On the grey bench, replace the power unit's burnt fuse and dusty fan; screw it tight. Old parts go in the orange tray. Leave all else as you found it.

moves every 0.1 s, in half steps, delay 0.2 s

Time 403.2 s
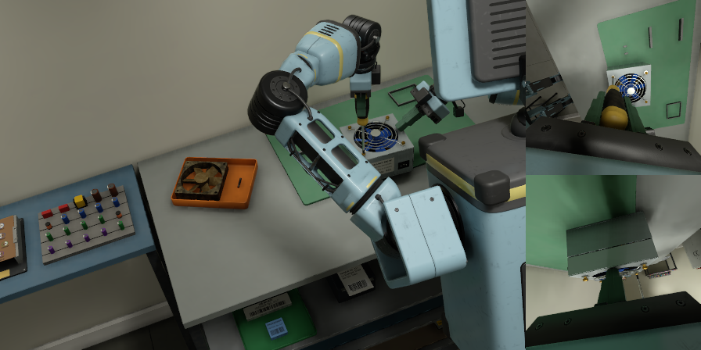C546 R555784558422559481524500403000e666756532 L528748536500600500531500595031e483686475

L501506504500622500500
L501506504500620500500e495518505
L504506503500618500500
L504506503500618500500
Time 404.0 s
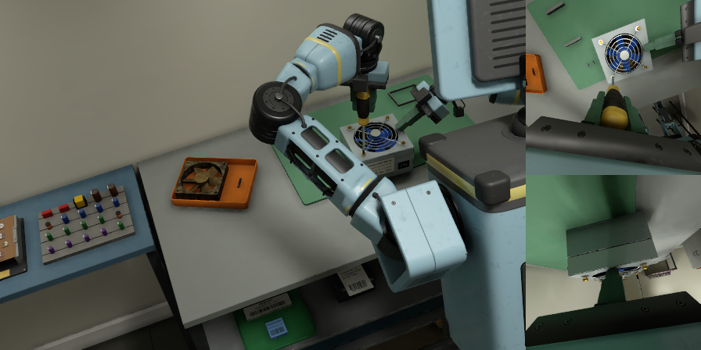C546 R555784558421559481524500403000e666756532 L530748537499600500587501451031e481695478

L500506498500618500500
L500504498498618500500e496516501
L498504498500620500500
L498506498500620500500
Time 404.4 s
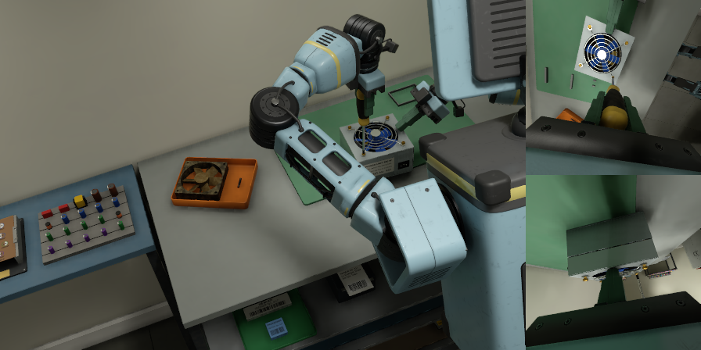C546 R555784558421559481524500403000e666755532 L530748536500600500528501404031e480698478

L496506497500618500500e496514501
L496506499500618500500
L496504499500618500500
L496504499500618500500
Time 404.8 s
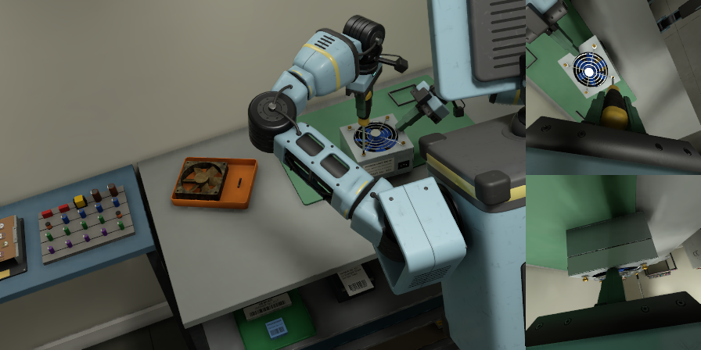C546 R555784558421559481524500403000e666755532 L530748535500600501443500418031e479700478

L494504501500618500500e496510499
L496504501500610500500
L498504502500570500500
hold
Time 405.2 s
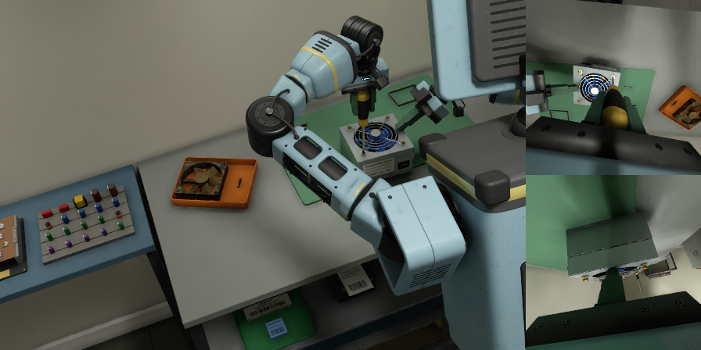C546 R555784558421559481524500403000e666756532 L529748535500600501400500500031e478704478

L500504502498504500500
hold
hold
L498500500
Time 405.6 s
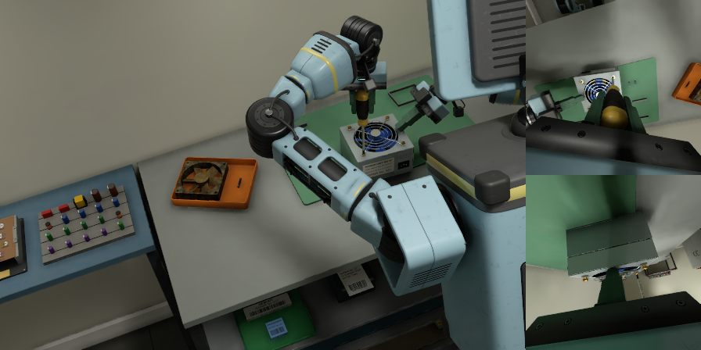C546 R555784558421559481524500403000e666756532 L529748535500600500401500512031e478704479

L500494500500492500500
L502494500498452500500
L504496503498408500500
L504500503500386500500e504482499
L503500505500382500500
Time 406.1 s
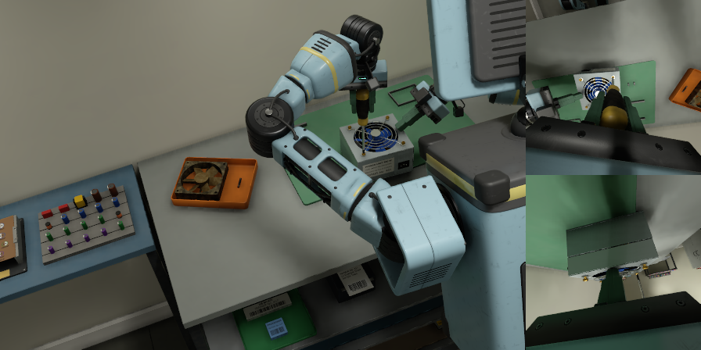C546 R555784558421559481524500403000e666756532 L529747535500600500400500497031e478704479

L501500504500382498500
L501500504500384498500
L501500504500384500500e504482499
L501500506498382500500
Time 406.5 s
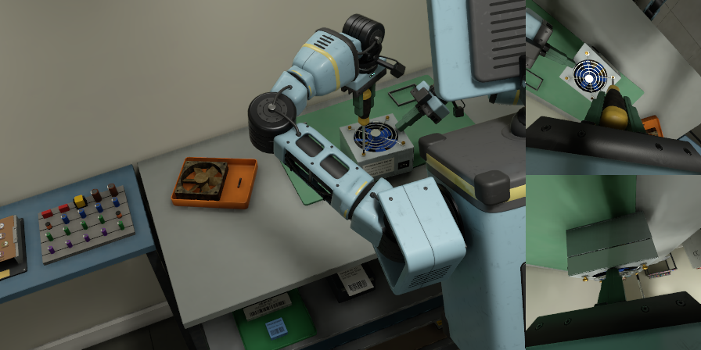C546 R555784558421559481524500403000e666756532 L530747535500600500438500421031e479701478

L499498506500382500500
L499502506500384500500e506484499
L499500506500384500500
L497500504500382500500
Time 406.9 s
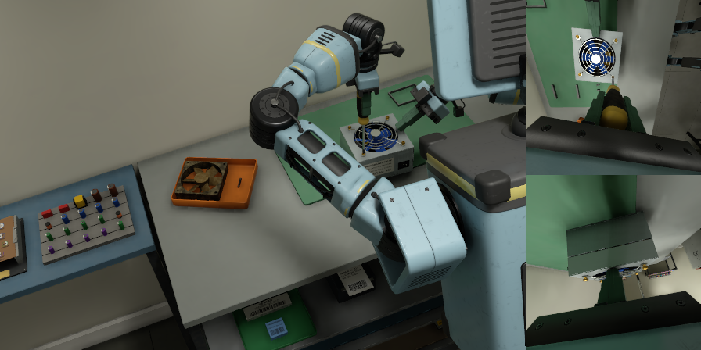C546 R555784558421559481524500403000e666755532 L530747536500600500522500402031e480698478

L497500504500382498500e501482492
L495500503500382498500
L495500503498382500500
L496500501498382500500e507482497
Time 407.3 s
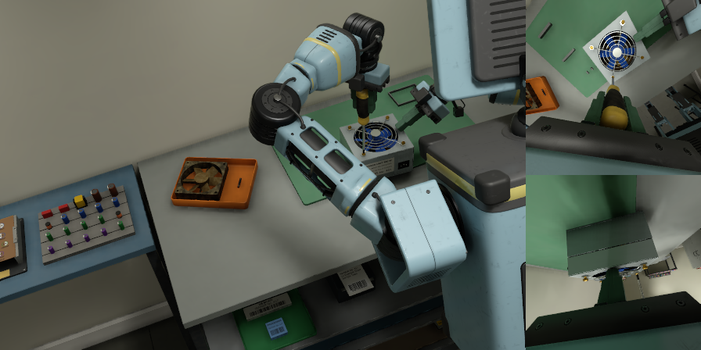C546 R555784558421559481524500403000e666755532 L530747537500600500589500455031e481694477

L496500501500382500500
L496500499500382500500
L496500499498382500500e507474491
L496498499498382500500
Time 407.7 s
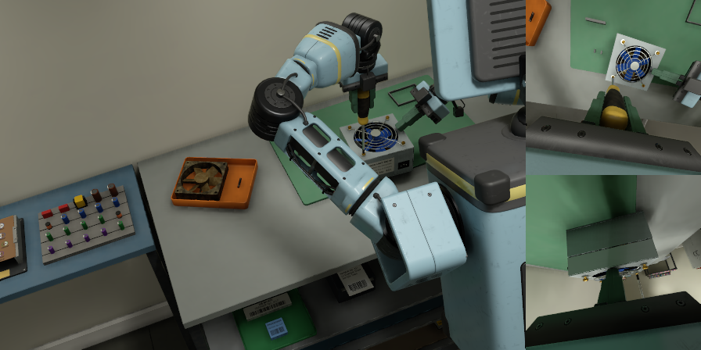C546 R555784558421559481524500403000e666756532 L529747537500600501591500540031e482690476

L496498497500384500500
L498502498500390500500
L498506500500430500500
L500510502498484500500
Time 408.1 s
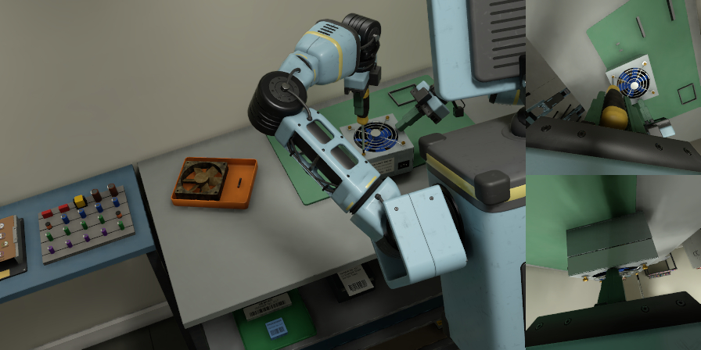C546 R555784558421559481524500403000e666756532 L528747536500600500527500596031e483685474

L500508502500546500500
L501506504500594500500e495518507
L501506504500614500500
L501506504500620500500
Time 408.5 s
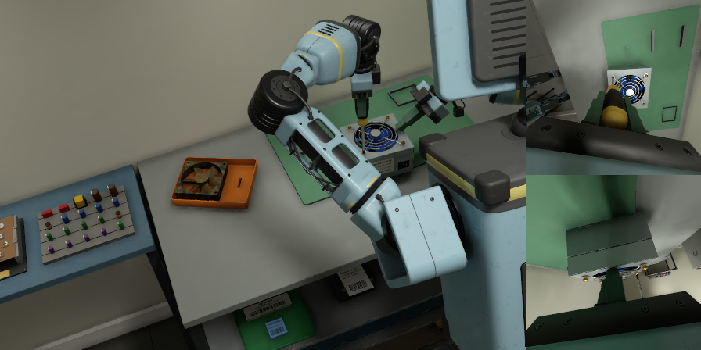C546 R555784558421559481524500403000e666756532 L528748536500600500511500599031e483685474

L501506504500620500500e495520507
L501506504500618500500
L504506503500620500500
L504506503500620500500
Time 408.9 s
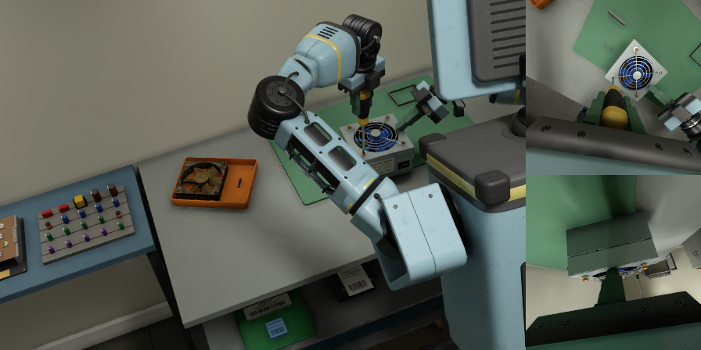C546 R555784558421559481524500403000e666756532 L529748537500600500583500556031e482689476

L502506500500620500500e495516503
L502506500500620500500
L502506498500620500500
L500506498500618500500
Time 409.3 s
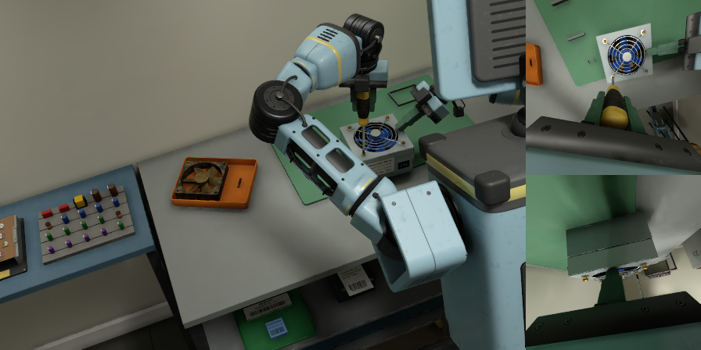C546 R555784558421559481524500403000e666756533 L530748537500600500592501461031e481694478

L500504498498620500500e494516501
L500504498500620500500
L498504498500620500500
L498504498500618500500
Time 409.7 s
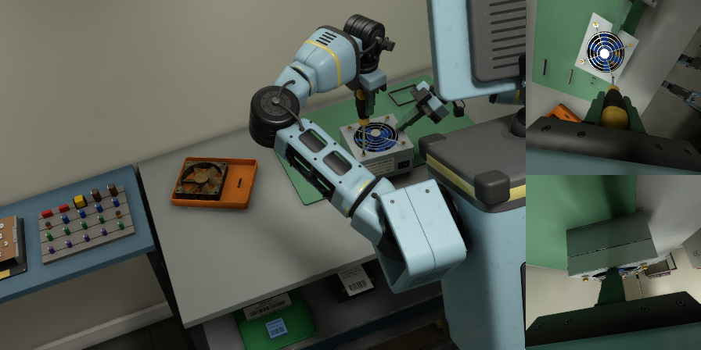C546 R555784558421559481524500403000e666756532 L530748536500600500539500408031e480697478

L496504497500618500500e494514499
L496504497500620500500
L496504499500618500500
L496504499500616500500e498510502
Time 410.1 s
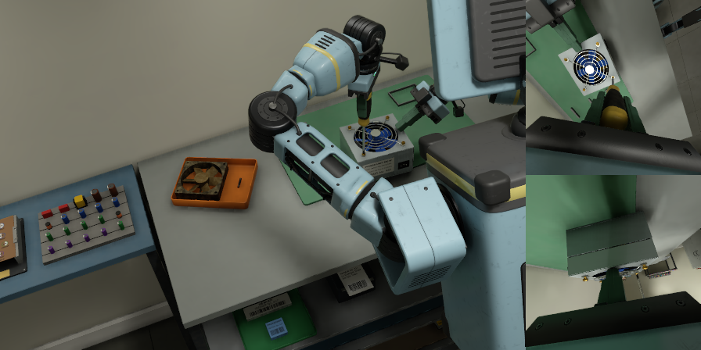C546 R555784558421559481524500403000e666755532 L530748535500600501452500412031e479700478

L494504501498618500500
L496504501500610500500
L498504502500570500500
hold
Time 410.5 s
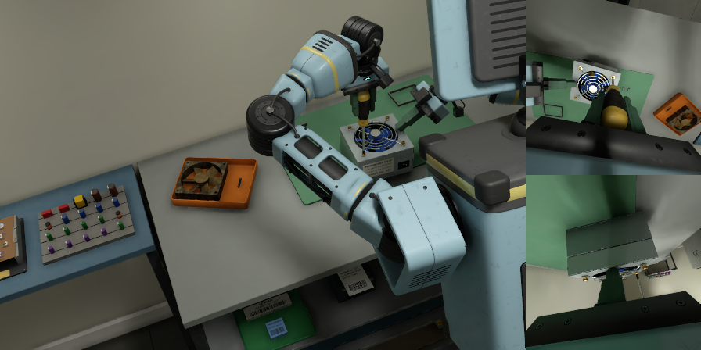C546 R555784558421559481524500403000e666756532 L529748535500600500402500481031e478703478

L500504502498504500500
hold
hold
L500500500
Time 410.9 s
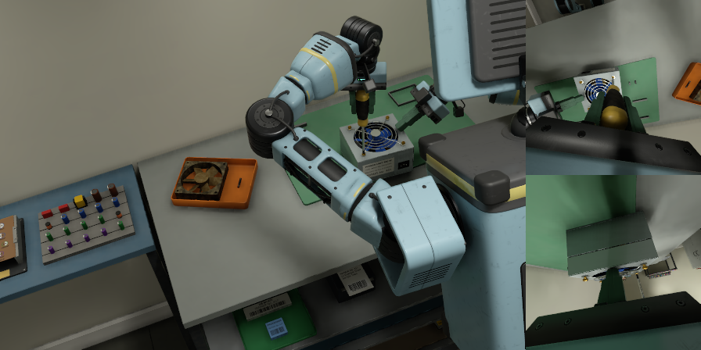C546 R555784558421559481524500403000e666756533 L529748535500600500401500512031e478704479

L500494500500492500500
L502494500500450500500
L502496502498406500500e506484501
L504500503498386500500
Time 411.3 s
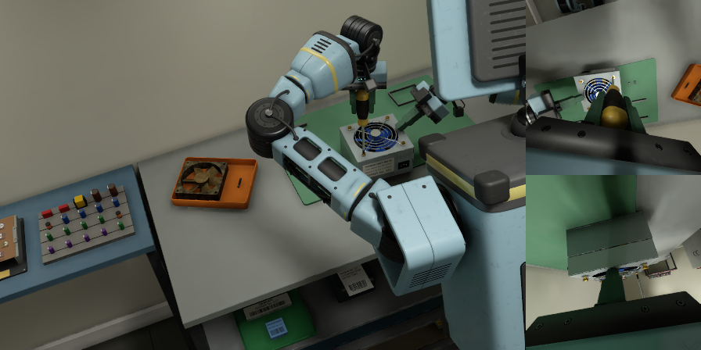C546 R555784558421559481524500403000e666756533 L529748535500600501400500505031e478704479

L503498505500382500500
L503502505500382498500e502488498
L501500504500384498500
L501500504500382500500e504482499
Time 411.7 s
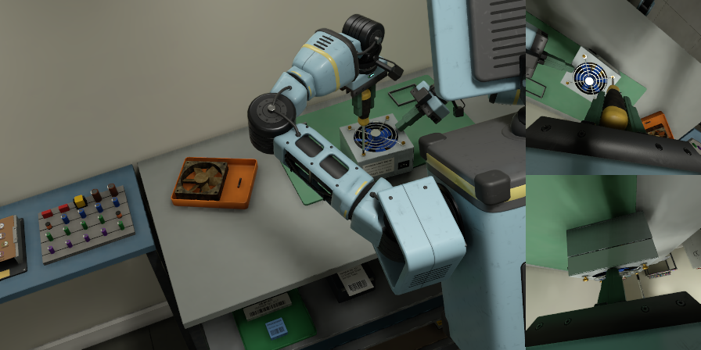C546 R555784558421559481524500403000e666755532 L530747535500600500430500429031e479702479

L501500506500382500500
L501498506500382500500
L499500504498382500500e507480497
L497500504500382500500
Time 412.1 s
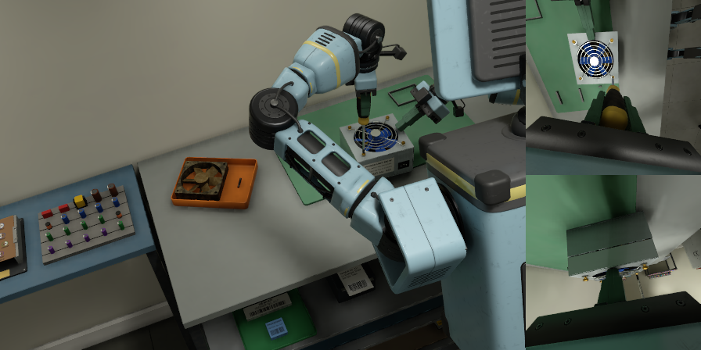C546 R555784558421559481524500403000e666755532 L530747536500600500521500402031e480698478

L497500506500382500500
L497500506500384498500
L495500503500384500500e505480495
L494500501498382500500
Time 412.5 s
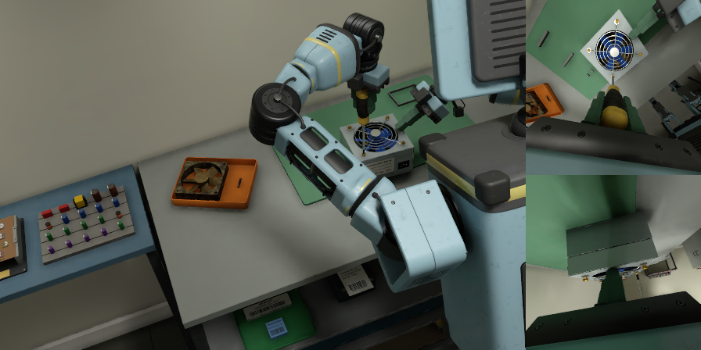C546 R555784558421559481524500403000e666755532 L530747537500600500589500455031e481694478

L496500501500382500500
L496500501500384500500e505482495
L496500501500382500500
L496500499498382500500e507474491
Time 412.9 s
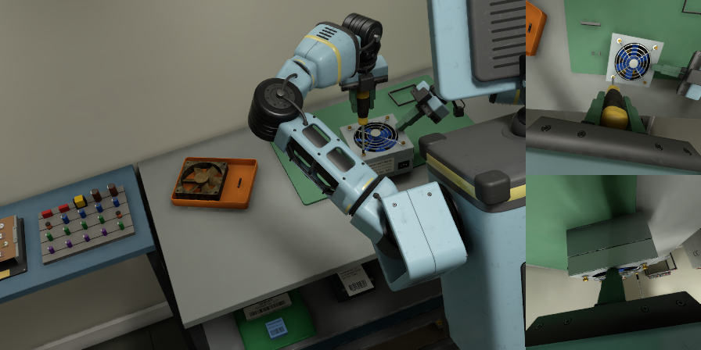C546 R555784558421559481524500403000e666755532 L529747537500600500596500530031e482691477

L498500498498382500500
L498498498500382500500
L498502498500390500500
L498506500500432500500
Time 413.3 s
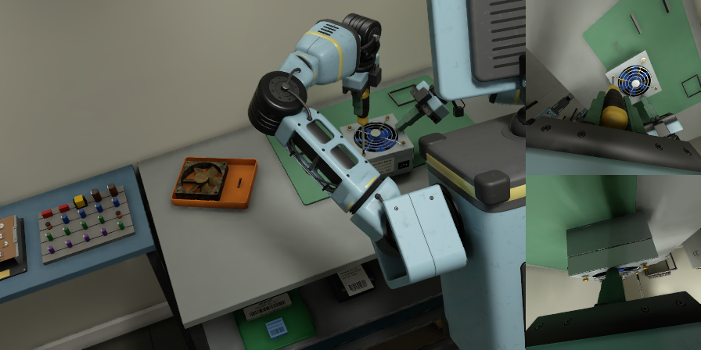C546 R555784558421559481524500403000e666755532 L528747536500600500537500593031e483686475

L500510502500482500500
L500508502500540500500
L499506504500582500500
L499506504500602500500e495518507
